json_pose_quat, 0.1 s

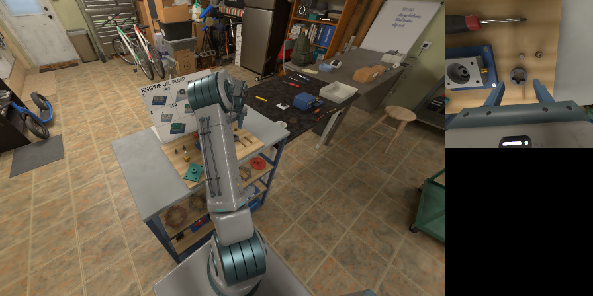R 515 -384 79, 0 0 -100, -1 -100 0, 61. Base. Camera -12 100 643, 56 -43 -70, -61 -79 0
{"arm": {"position": [0.515, -0.384, 0.079], "rotation": [0.000, 1.000, -0.004, 0.001], "gripper": 0.061}, "base": [0.000, 0.000, 0.000]}

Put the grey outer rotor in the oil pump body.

{"arm": {"position": [0.514, -0.384, 0.059], "rotation": [0.003, 1.000, -0.008, -0.001]}}
